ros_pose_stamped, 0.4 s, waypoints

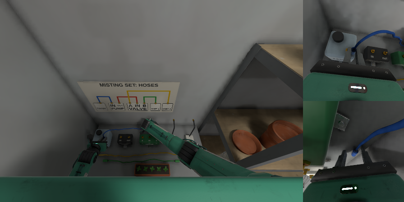R 601 -48 795, 31 -40 -86, 79 62 0, 46. L 458 343 910, 77 -1 -64, -1 -100 0, 15. Base. Head 0 49. Camera 131 2 1705, 65 0 -76, 0 -100 0
right_pose: {position: {x: 0.6013, y: -0.0485, z: 0.7955}, orientation: {x: 0.423, y: 0.867, z: -0.113, w: 0.237}}
right_gripper: {position: 0.0461}
left_pose: {position: {x: 0.4583, y: 0.3435, z: 0.9095}, orientation: {x: 0.905, y: -0.002, z: 0.425, w: 0.003}}
left_gripper: {position: 0.0152}
base: {forward: 0.0000, left: 0.0000, turn_left: 0.000}
head: {pan: 0.001, tilt: 0.856}

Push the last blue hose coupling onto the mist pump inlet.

right_pose: {position: {x: 0.6011, y: -0.0487, z: 0.7936}, orientation: {x: 0.424, y: 0.868, z: -0.110, w: 0.235}}
right_gripper: {position: 0.0075}
left_pose: {position: {x: 0.4580, y: 0.3434, z: 0.9098}, orientation: {x: 0.905, y: -0.002, z: 0.425, w: 0.003}}
left_gripper: {position: 0.0000}
base: {forward: 0.0000, left: -0.0001, turn_left: 0.000}
head: {pan: 0.004, tilt: 0.856}
